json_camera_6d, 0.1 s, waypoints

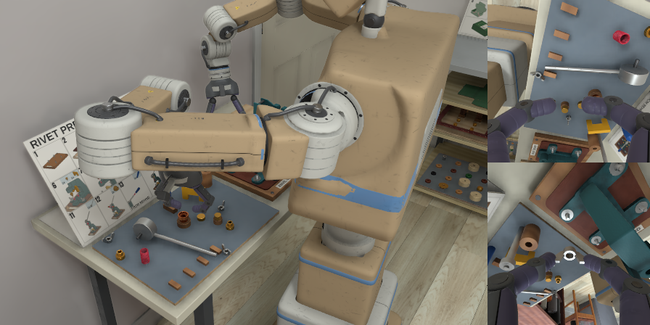R -46 -92 1380, 12 96 26, 99 -14 3, 29, tips 0 -22 146, 0 23 146. L -125 105 1073, 5 72 69, -96 -16 24, 25, tips 0 21 130, 0 -21 131. Base. Camera 853, 0 -83 -56
{"right": {"position": [-0.046, -0.092, 1.380], "rotation": [-0.064, -0.250, 0.966, 0.990, -0.137, 0.030], "gripper": 0.029, "thumb": [0.000, -0.022, 0.146], "index": [0.000, 0.023, 0.146]}, "left": {"position": [-0.125, 0.105, 1.073], "rotation": [-0.284, 0.672, -0.683, -0.957, -0.163, 0.239], "gripper": 0.025, "thumb": [0.000, 0.021, 0.130], "index": [0.000, -0.021, 0.131]}, "base": [0.000, 0.000, 0.000]}

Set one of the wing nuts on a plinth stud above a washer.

{"right": {"position": [-0.047, -0.125, 1.420], "rotation": [0.147, -0.237, 0.960, 0.988, -0.005, -0.152], "gripper": 0.014, "thumb": [0.000, -0.006, 0.140], "index": [0.000, 0.001, 0.137]}, "left": {"position": [-0.125, 0.105, 1.073], "rotation": [-0.284, 0.672, -0.684, -0.957, -0.162, 0.239], "gripper": 0.025, "thumb": [0.000, 0.021, 0.130], "index": [0.000, -0.020, 0.130]}, "base": [0.000, 0.000, 0.000]}
